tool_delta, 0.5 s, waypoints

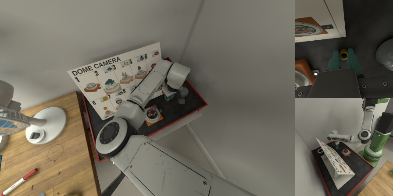R 132 552 270, 0 100 0, 87 0 49, 20. Base. Head -11 64. Camera 571, 0 90 44, 100 0 0

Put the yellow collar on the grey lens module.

R494478445500500500495 E500500
